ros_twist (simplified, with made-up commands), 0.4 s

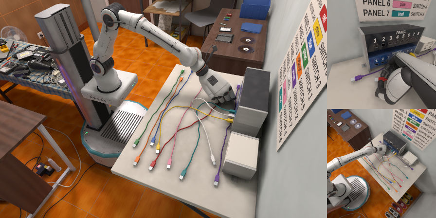R 835 -9 0, 35 40 -84, 74 -67 -1, 2, tips 25 49 155, 26 83 156, 9 62 105, -14 57 94, -30 55 85. Base. Camera 835 -800 698, -29 62 -73, 93 37 -5

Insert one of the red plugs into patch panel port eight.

twist: {linear: {x: -0.003, y: 0.001, z: 0.017}, angular: {x: 0.00, y: 0.00, z: 0.00}}
gripper: {position: 0.000}
thumb: {thumb_x: 0.003, thumb_y: 0.016, thumb_z: -0.005}
index: {index_x: 0.003, index_y: -0.017, index_z: -0.006}
middle: {middle_x: 0.000, middle_y: -0.002, middle_z: -0.018}
ring: {ring_x: 0.000, ring_y: -0.001, ring_z: -0.014}
little: {little_x: 0.003, little_y: 0.003, little_z: -0.013}
cmd_vel: {linear: {x: 0.000, y: 0.000}, angular: {z: 0.000}}
